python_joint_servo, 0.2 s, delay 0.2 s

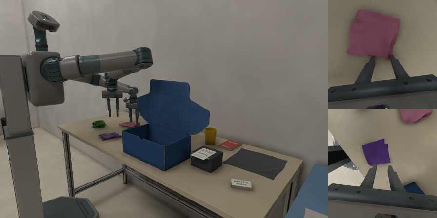R joints 102 35 -114 137 83 -71 42, 410 -141 161, 0 0 -100, 86 -50 0, 37. L joints 76 16 -97 70 81 -75 76, 690 75 13, 0 0 -100, -35 94 0, 51. Torso joints 756. Base. Camera -204 -1446 528, 61 76 -23, 78 -62 0
right.servo_j([1.774, 0.607, -1.987, 2.391, 1.457, -1.243, 0.726])
right.gripper.move(0.037)
left.servo_j([1.322, 0.278, -1.687, 1.215, 1.406, -1.315, 1.331])
left.gripper.move(0.051)
torso.move(0.756)
base.move(0.000, 0.000, 0.000)

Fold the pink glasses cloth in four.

right.servo_j([1.774, 0.607, -1.987, 2.390, 1.458, -1.243, 0.724])
left.servo_j([1.317, 0.282, -1.683, 1.212, 1.403, -1.315, 1.375])
left.gripper.move(0.044)
